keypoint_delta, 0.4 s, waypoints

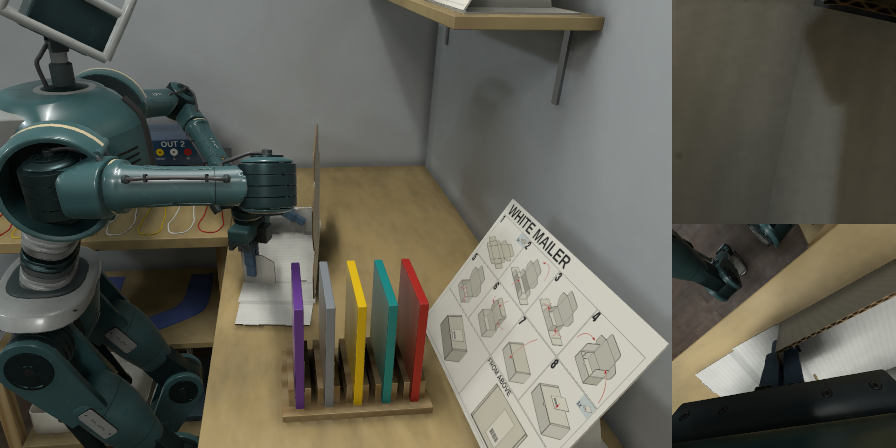R -170 627 1046, 2 100 0, 29 -1 96, 2. L -79 621 1291, 87 48 -8, 9 1 100, 2. Base. Camera 664, 1 44 90, 100 -2 0

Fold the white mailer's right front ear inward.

R505468513502500477491499533 L498505501505492492505492501 B500500500
